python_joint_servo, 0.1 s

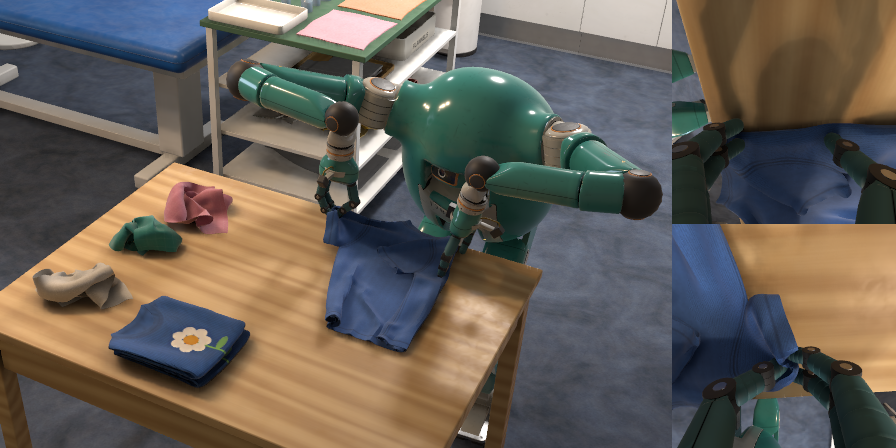R joints 129 83 -74 132 -71 91 -11, 396 -190 845, 0 -2 -100, -1 -100 2, 0, tips 0 -5 141, 12 7 145, -12 7 145. L joints 128 71 -79 133 -76 72 90, 379 78 800, -3 -21 -98, 100 0 -3, 84, tips 0 51 146, 12 -50 147, -12 -49 147. Torso joints 276. Base. Camera 1997 579 1978, -75 -36 -55, -45 89 2
right.servo_j([2.248, 1.447, -1.284, 2.297, -1.231, 1.596, -0.199])
right.gripper.move(0.000)
right.move_thumb(0.000, -0.005, 0.141)
right.move_index(0.012, 0.007, 0.145)
right.move_middle(-0.012, 0.007, 0.145)
left.servo_j([2.228, 1.233, -1.384, 2.320, -1.328, 1.261, 1.569])
left.gripper.move(0.084)
left.move_thumb(0.000, 0.051, 0.146)
left.move_index(0.012, -0.050, 0.147)
left.move_middle(-0.012, -0.049, 0.147)
torso.move(0.276)
base.move(0.000, 0.000, 0.000)

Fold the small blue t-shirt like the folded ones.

right.servo_j([2.300, 1.395, -1.262, 2.268, -1.185, 1.658, -0.156])
right.move_thumb(0.000, 0.014, 0.130)
right.move_index(0.012, -0.012, 0.136)
right.move_middle(-0.012, -0.012, 0.136)
left.servo_j([2.223, 1.229, -1.387, 2.314, -1.324, 1.261, 1.563])
left.gripper.move(0.083)
left.move_middle(-0.012, -0.050, 0.147)
